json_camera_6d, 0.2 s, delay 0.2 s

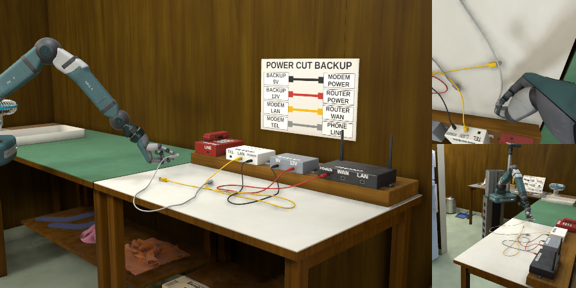R -174 45 1883, 99 11 5, -12 95 29, 0, tips 16 37 123, 16 57 125, 7 45 63. Base. Camera 453, -1 -98 -17
{"arm": {"position": [-0.174, 0.045, 1.883], "rotation": [0.011, 0.293, -0.956, -0.122, 0.949, 0.290], "gripper": 0.000, "thumb": [0.016, 0.037, 0.123], "index": [0.016, 0.057, 0.125], "middle": [0.007, 0.045, 0.063]}, "base": [0.000, 0.000, 0.000]}

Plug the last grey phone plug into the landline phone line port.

{"arm": {"position": [-0.174, 0.045, 1.882], "rotation": [0.009, 0.291, -0.957, -0.121, 0.950, 0.288], "gripper": 0.000, "thumb": [0.016, 0.050, 0.119], "index": [0.018, 0.041, 0.119], "middle": [0.007, 0.045, 0.064]}, "base": [0.000, 0.000, 0.173]}
